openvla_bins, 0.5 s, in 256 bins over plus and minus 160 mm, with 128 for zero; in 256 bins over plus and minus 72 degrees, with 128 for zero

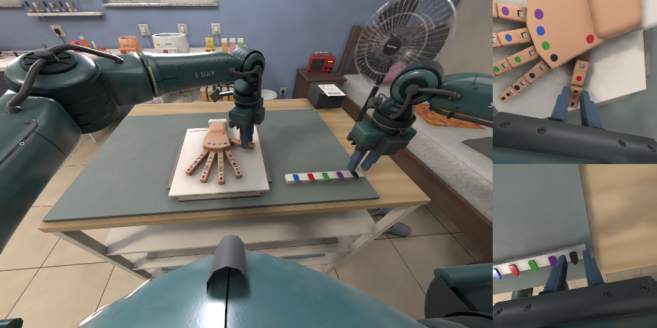R 294 4 447, 0 70 72, 100 -5 6, 27. L 2 -70 521, 0 70 71, 47 -63 62, 19. Base. Head -4 45. Camera 375, 0 -70 -71

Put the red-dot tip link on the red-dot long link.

128 128 128 128 128 128 63 127 131 132 128 128 128 1 128 128 128 128 128
